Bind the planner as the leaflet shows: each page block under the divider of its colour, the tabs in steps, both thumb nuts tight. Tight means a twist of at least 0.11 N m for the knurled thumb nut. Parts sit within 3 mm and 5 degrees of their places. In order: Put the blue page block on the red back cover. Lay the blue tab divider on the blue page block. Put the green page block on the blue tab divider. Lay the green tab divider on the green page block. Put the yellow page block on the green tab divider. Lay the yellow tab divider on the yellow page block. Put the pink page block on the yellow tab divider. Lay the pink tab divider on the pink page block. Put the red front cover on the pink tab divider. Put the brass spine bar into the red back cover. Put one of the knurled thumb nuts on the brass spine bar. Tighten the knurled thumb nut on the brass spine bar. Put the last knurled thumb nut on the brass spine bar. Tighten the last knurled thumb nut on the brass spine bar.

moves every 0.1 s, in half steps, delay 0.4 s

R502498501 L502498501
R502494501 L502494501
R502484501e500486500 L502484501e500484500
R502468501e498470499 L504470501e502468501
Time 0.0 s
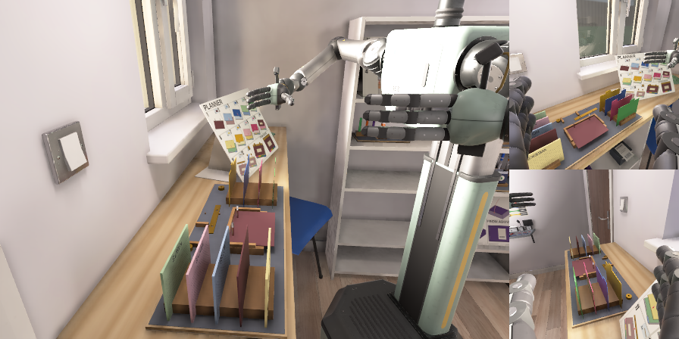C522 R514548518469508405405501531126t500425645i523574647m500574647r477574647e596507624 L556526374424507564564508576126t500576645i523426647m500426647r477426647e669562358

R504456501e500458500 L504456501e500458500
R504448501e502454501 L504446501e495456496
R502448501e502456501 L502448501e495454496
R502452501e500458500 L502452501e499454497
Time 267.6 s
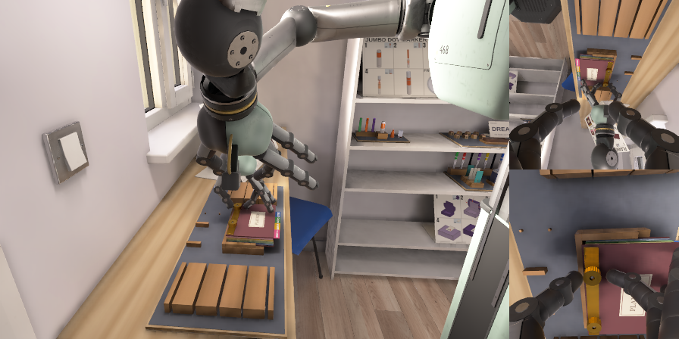C522 R490595426500600500599500513025t500478644i523589640m500521646r477586641e531488477 L495545358505582557400500509030t500525645i523397629m500477646r477398629e555477276

Rt500501500m500494500
R503498503500500500500m500494500
Rt500505498m500494498
R503498503500504500500t500518493i500502498m500477489r500496503
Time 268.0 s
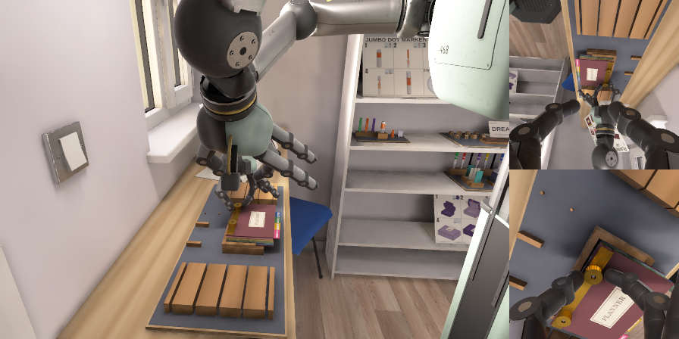C522 R490595426500600500586501552019t500481645i523597634m500518647r477602629e531485476 L495545357505582557400500509030t500525645i523397629m500477646r477398629e555477276

R502498501500508500500t500529485i500499500m500463476r500494505
R502498501500514500500t500533482i500496503m500458470r500494505
R504498501500522500500i500496503m500458470r500494505
R503498503500530500500i500497502r500494505e498504495
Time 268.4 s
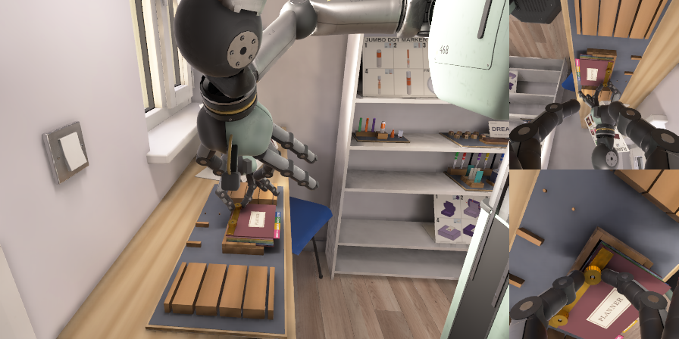C522 R490595426500600500586500551014t500481645i523598634m500514647r477602629e531485476 L495545358505582557400500509030t500525645i523397629m500477646r477398629e555477276

R503498503499536502500i500499501r500493505
R504496501499534502500r500493504
R503498503500526500500i500501499r500493504
R503498503500518500500r500493504
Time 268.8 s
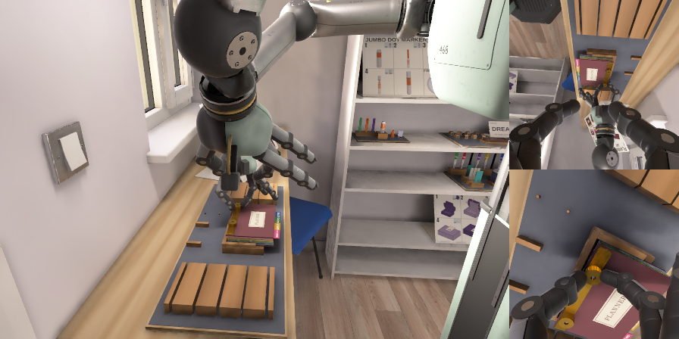C522 R490595426500600500593500537012t500483645i523590640m500513646r477595635e531486476 L495545358505582557400500509030t500525645i523397629m500477646r477398629e555477276

R503498503500514500500r500493504
R503498503500514500500i500502499r500493504
R504498501500498500500r500493503
hold
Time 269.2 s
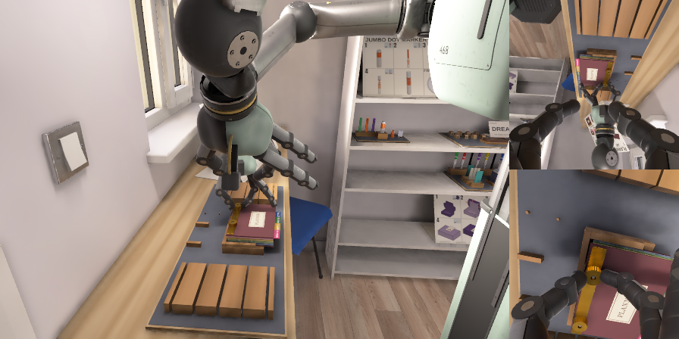C522 R490595426500600500598500518012t500483645i523587641m500513646r477587640e531488477 L495545358505582557400500509030t500525645i523397629m500477646r477398629e556477276

hold
hold
hold
R503498503500502500500
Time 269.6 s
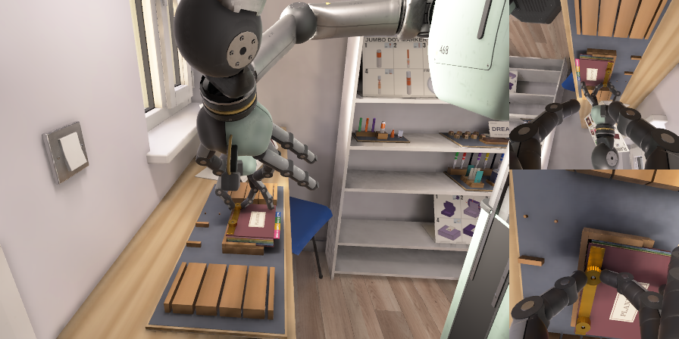C522 R490595426500600500599500516012t500483645i523588641m500513646r477578645e531488477 L495545358505582557400500509030t500525645i523397629m500477646r477398629e555477276

R503498503500508500500
R503498503499516502500
R503498503499520502500
R504498501500520500500
R504498501500514500500
hold
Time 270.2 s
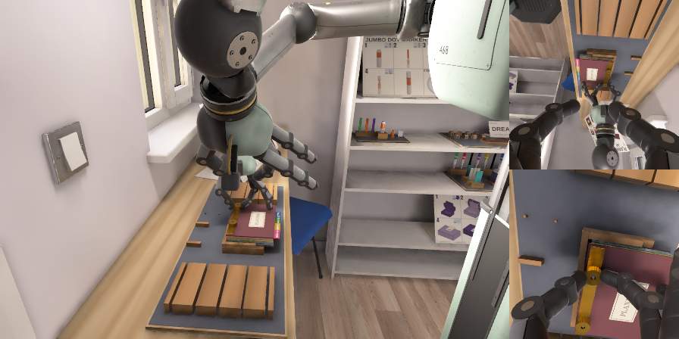C522 R490595426500600500599500513012t500483645i523588641m500513646r477577645e531488477 L495545358505582557400500509030t500525645i523397629m500477646r477398629e555477276

hold
R503498503500506500500
R503498503500514500500
R504498501500518500500
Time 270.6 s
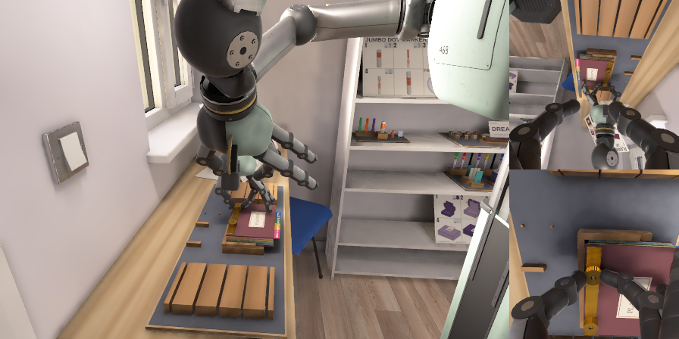C522 R490595426500600500600500501012t500483645i523588641m500513646r477577645e531489477 L495545358505582557400500509030t500525645i523397629m500477646r477398629e555477276

R504498501500520500500
R504498501499518502500
R503498503499512502500
hold
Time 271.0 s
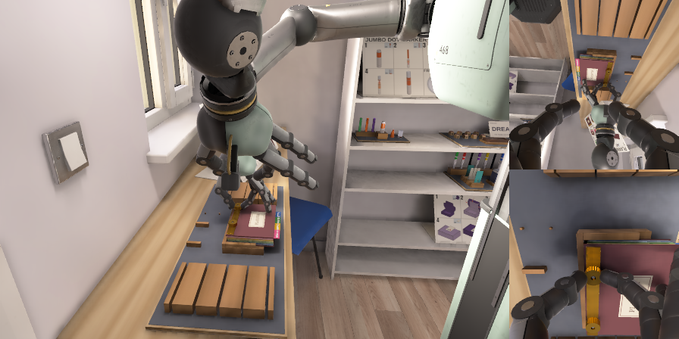C522 R490595426500600500600500495012t500483645i523588641m500513646r477577645e531490477 L495545357505582557400500509030t500525645i523397629m500477646r477398629e556477276

hold
R501498503500504500500
R501498503500512500500
R503496503500518500500
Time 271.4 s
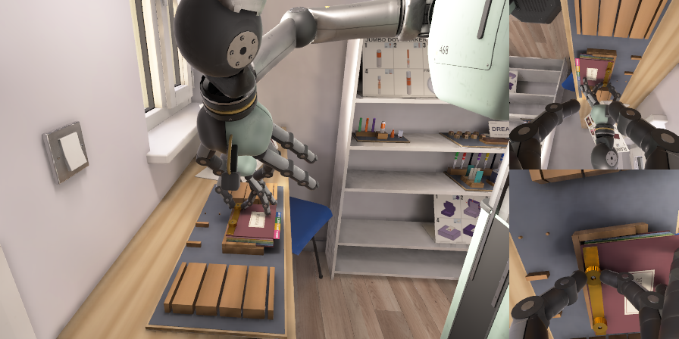C522 R490595426499600500599501485012t500483645i523588641m500513646r477577645e531491478 L495545358505582557400500509030t500525645i523397629m500477646r477398629e555477276

R504498501500522500500
R502498501499520502500
hold
hold
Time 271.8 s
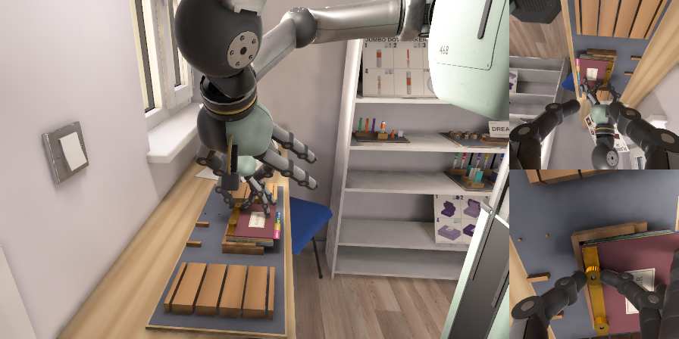C522 R490595425500600500598500480012t500483644i523588641m500514646r477577645e531491478 L495545357505582557400500509030t500525645i523397629m500477646r477398629e555477276

hold
hold
R504498506500508500500
R504498506500516500500
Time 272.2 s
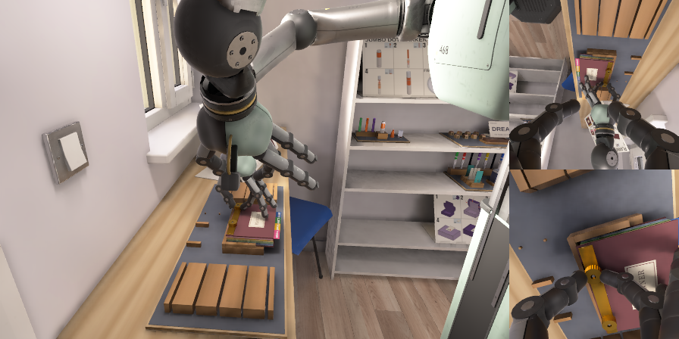C522 R490595425499600500595501470012t500484644i523588641m500513646r477577645e531492478 L495545357505582557400500509030t500525645i523397629m500477646r477398629e555477276

R504498506500520500500
R504498506500520500500
R504498506500514500500
hold
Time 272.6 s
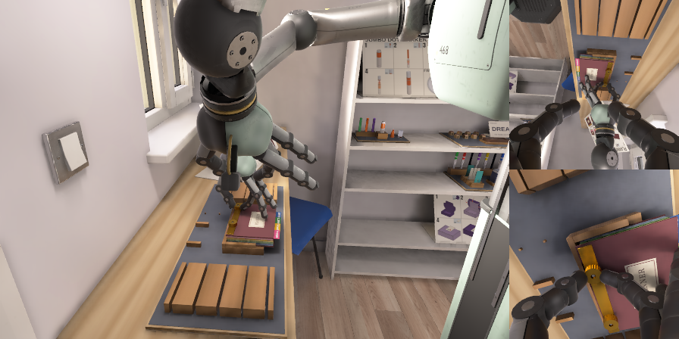C522 R490595425499600500593501464012t500484644i523588641m500513646r477577645e532492478 L495545357505582557400500509030t500525645i523397629m500477646r477398629e555477276

hold
R503498503500500500500
hold
hold
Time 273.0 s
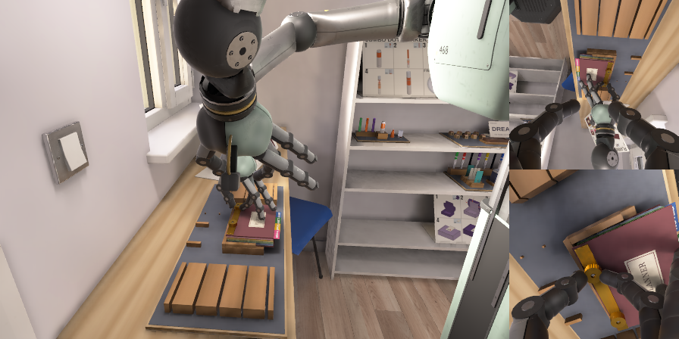C522 R490595425499600500590500455011t500484644i523588641m500513646r477577645e532493479 L495545357505582557400500509030t500525645i523397629m500477646r477398629e556477276

hold
Rt500522489m500468482
R504498506500496500500t500507497m500490496
R506498507500494500500t500499500m500500501
R506498507500492500500m500501500
R504498506502492501500
R504498506502492501500t500500499m500500499
R503498503500490500500t500498499m500502499r500502499
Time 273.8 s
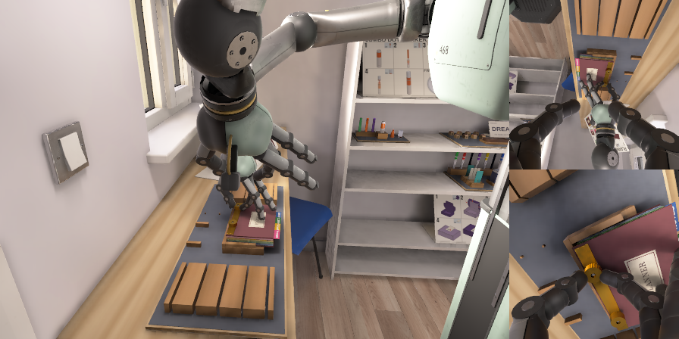C522 R490595425500600500590500457013t500483644i523588641m500514646r477577645e532493479 L495545357505582557400500509030t500525645i523397629m500477646r477398629e555477276

R503500503500488500500t500496500i500506496m500505500r500510495
R503500503500482500500t500495500m500506500r500517491
R504498501500456500500t500497500i500510492m500504500
R504498501500432500500t500499500r500515490
